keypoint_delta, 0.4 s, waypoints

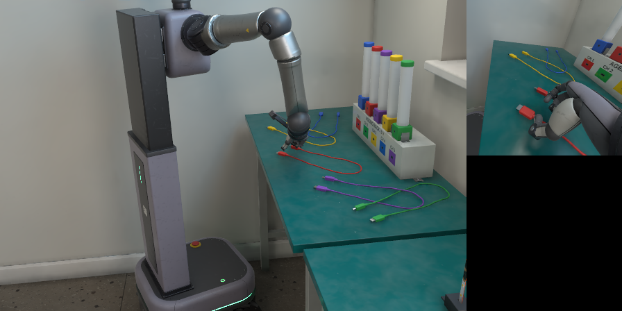R 152 618 1555, -42 83 37, 66 0 75, 16, tips 14 19 90, 14 60 91, 5 37 62, -8 34 56. Base. Camera 653, -2 38 92, 100 5 0

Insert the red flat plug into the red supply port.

R487537511498500497504500504t500500500i500500500m500500500r500500500
